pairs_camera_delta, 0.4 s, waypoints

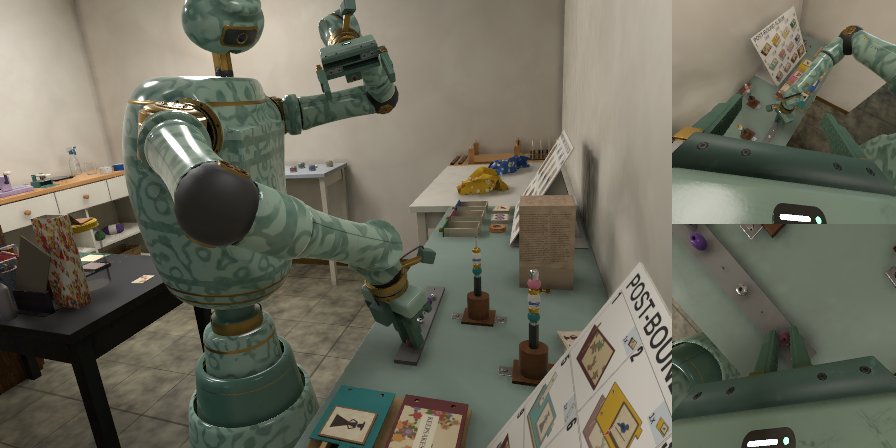R 135 203 812, 37 80 48, 63 16 -76, 17. L 43 -261 843, 17 74 -65, -97 26 4, 110. Base. Camera 1232, -11 -96 -27

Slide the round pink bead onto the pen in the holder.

R: position x=+2 y=-25 z=-5 grip=-4 | L: position x=+0 y=+0 z=+0
